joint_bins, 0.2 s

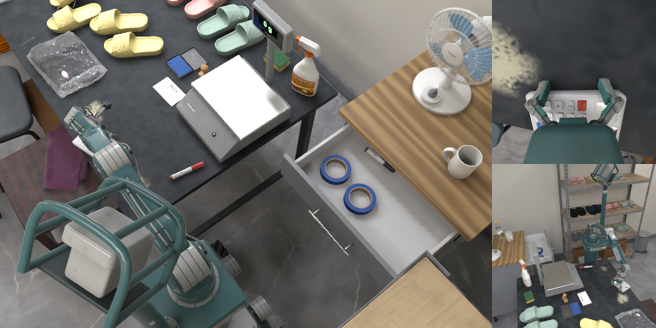R joints -2 64 58 -26 53 -93, 712 -50 5, 13 -35 -93, -94 -34 0, 70. Camera -392 77 1580, 38 -27 -89, -59 -81 -1

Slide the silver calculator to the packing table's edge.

121 126 132 127 128 133 254
